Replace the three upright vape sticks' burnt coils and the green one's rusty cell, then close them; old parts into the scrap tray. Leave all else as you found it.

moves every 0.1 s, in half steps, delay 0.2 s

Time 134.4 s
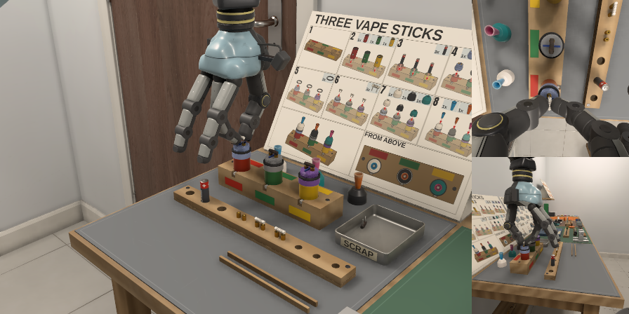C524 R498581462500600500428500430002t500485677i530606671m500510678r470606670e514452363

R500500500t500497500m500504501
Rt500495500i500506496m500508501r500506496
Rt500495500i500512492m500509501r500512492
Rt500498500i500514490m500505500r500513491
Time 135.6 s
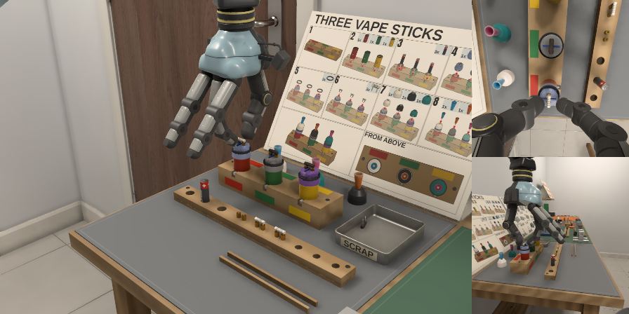C524 R499579462500600500427500432015t500480676i530624657m500518678r470624658e513450362

R555494446500588500500t500498500m500502500e483460461
R557494441499596502500t500499500m500501500
R559494441499598502500t500497500m500503500
R559494441500598500500t500499500m500501500
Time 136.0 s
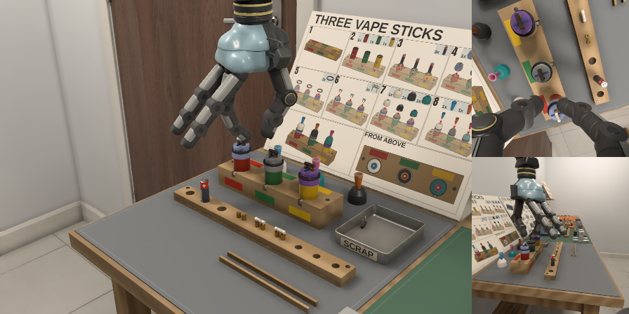C524 R508576452500600500402500481018t500478676i530624657m500519678r470624657e508442355

R557496442500594500500t500496500m500504500
R552496447499588502500t500499500m500501500
R538506463499564502500t500497500m500503500
R521516478498536499500
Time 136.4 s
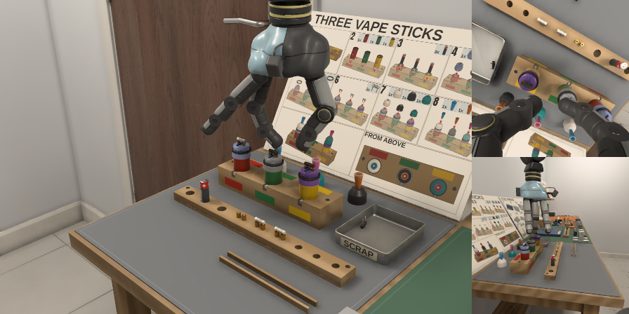C524 R521575440500600501414500552023t500476676i530624657m500522678r470624657e502434350

R510512491498516499500
hold
hold
hold
